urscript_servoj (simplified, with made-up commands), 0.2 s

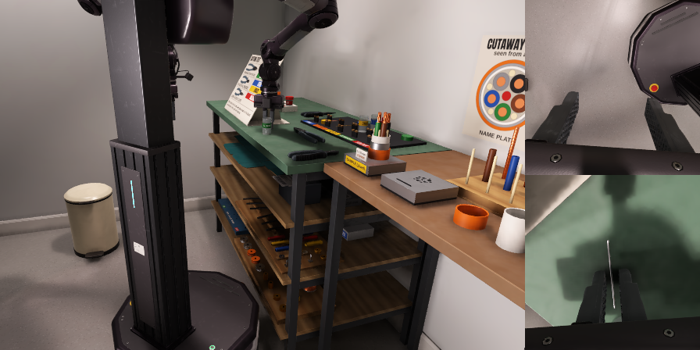R joints 77 14 -111 81 -64 -9 137, 451 -39 867, 0 0 -100, 34 -94 0, 12. L joints 63 81 -108 133 -57 -32 103, 234 279 903, 0 0 -100, -50 -87 0, 66. Torso joints 852. Base. Camera -734 -804 1187, 78 52 -35, 56 -83 2
right: servoj([1.3385, 0.2501, -1.9357, 1.4060, -1.1151, -0.1553, 2.3897])
right: rq_move(226)
left: servoj([1.1033, 1.4127, -1.8771, 2.3264, -0.9995, -0.5600, 1.8047])
left: rq_move(102)
set_torso([0.852])
set_base([0.000, 0.000, 0.0000])

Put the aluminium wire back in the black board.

right: servoj([1.3306, 0.2478, -1.9395, 1.3975, -1.1068, -0.1587, 2.3843])
set_base([0.000, 0.000, 0.0001])
